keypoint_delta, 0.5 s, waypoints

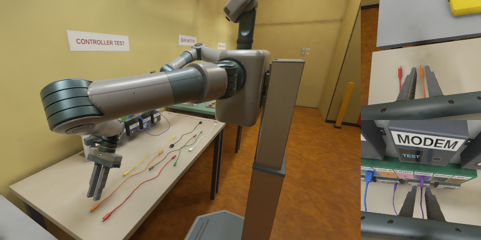R -191 343 1223, -43 86 26, 52 0 85, 23. L -318 505 548, -23 86 -45, -89 0 46, 23. Base. Camera 564, 0 35 94, 100 -1 0

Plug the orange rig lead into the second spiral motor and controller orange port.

R524531359534500561566500527 L499501499 B500500500
